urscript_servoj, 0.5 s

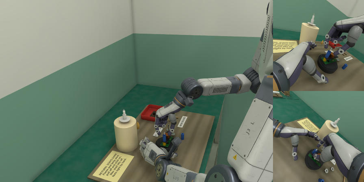R joints 6 20 -40 106 9 -58 30, 450 -34 104, -1 18 -98, 95 31 4, 16, tips 15 25 124, 15 69 126, 6 43 74, -10 42 64, -22 39 59. L joints 16 27 -62 72 2 17 87, 456 -2 49, -1 -87 -50, -97 13 -20, 96, tips 15 24 116, 21 -118 116, 5 -119 118, -12 -119 114, -28 -115 94. Torso joints 868. Base. Camera 181 748 696, 40 -81 -43, -91 -42 -6
servoj([0.1024, 0.3439, -0.6993, 1.8493, 0.1600, -1.0059, 0.5318]) # right
rq_move(213) # right
set_thumb([0.015, 0.025, 0.124]) # right
set_index([0.015, 0.069, 0.126]) # right
set_middle([0.006, 0.043, 0.074]) # right
set_ring([-0.010, 0.042, 0.064]) # right
set_little([-0.022, 0.039, 0.059]) # right
servoj([0.2781, 0.4786, -1.0850, 1.2536, 0.0424, 0.2904, 1.5239]) # left
rq_move(0) # left
set_thumb([0.015, 0.024, 0.116]) # left
set_index([0.021, -0.118, 0.116]) # left
set_middle([0.005, -0.119, 0.118]) # left
set_ring([-0.012, -0.119, 0.114]) # left
set_little([-0.028, -0.115, 0.094]) # left
set_torso([0.868])
set_base([0.000, 0.000, 0.0000])

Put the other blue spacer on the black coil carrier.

servoj([0.0279, 0.5335, -0.6209, 2.0561, 0.2852, -1.0555, 0.5391]) # right
rq_move(212) # right
set_index([0.015, 0.069, 0.125]) # right
set_middle([0.007, 0.043, 0.074]) # right
set_ring([-0.010, 0.041, 0.065]) # right
set_little([-0.021, 0.040, 0.059]) # right
set_little([-0.028, -0.116, 0.094]) # left
set_base([0.000, 0.000, -0.0003])
